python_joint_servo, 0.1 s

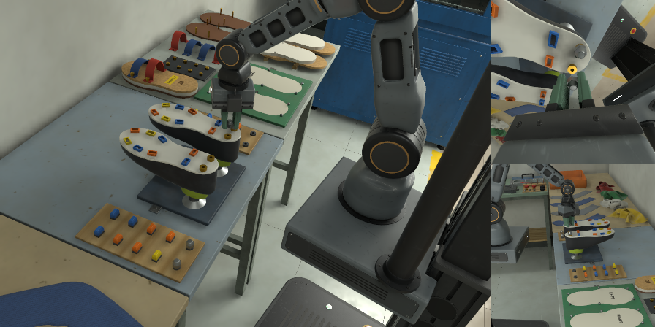R joints -9 13 120 0 48 -123, 431 56 198, -1 0 -100, -75 -66 1, 17. Torso joints 546. Base. Camera -41 811 830, 36 -67 -65, -83 -55 10
arm.servo_j([-0.149, 0.223, 2.092, 0.005, 0.836, -2.147])
arm.gripper.move(0.017)
torso.move(0.546)
base.move(0.000, 0.000, 0.000)

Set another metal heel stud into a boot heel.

arm.servo_j([-0.149, 0.234, 2.096, 0.005, 0.822, -2.147])
arm.gripper.move(0.000)
